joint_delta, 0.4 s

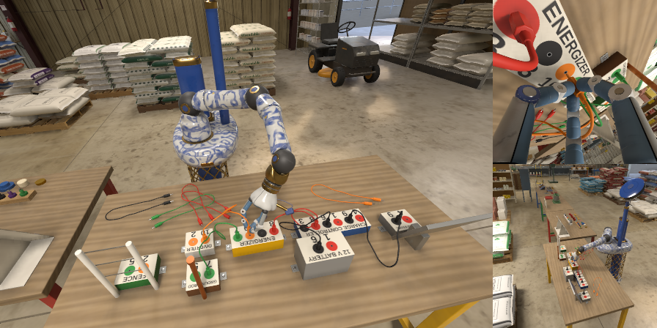R joints -65 78 -66 74 35 57 71, 608 180 96, 26 -49 -83, 44 -71 56, 7, tips 0 -9 143, 12 4 145, -12 4 145. Torso joints 580. Base. Camera 1080 132 714, -80 8 -60, 15 99 -6

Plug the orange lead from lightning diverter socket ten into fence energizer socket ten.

R502507505497502495504493t500501499i491498496m511498495 B500500500
